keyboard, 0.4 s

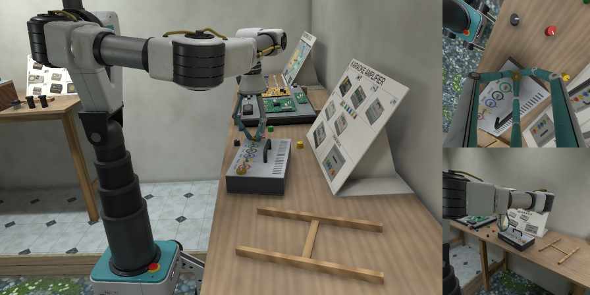R 72 402 1029, 0 100 -1, 100 0 -8, 18, tips 0 -15 198, 15 7 198, -13 8 199. Base. Camera 471, -3 38 92, 100 9 0

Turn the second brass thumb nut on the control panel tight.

> a1 w1 e50 x15 thumb 0 -1 0 index 2 2 1 middle -1 1 1
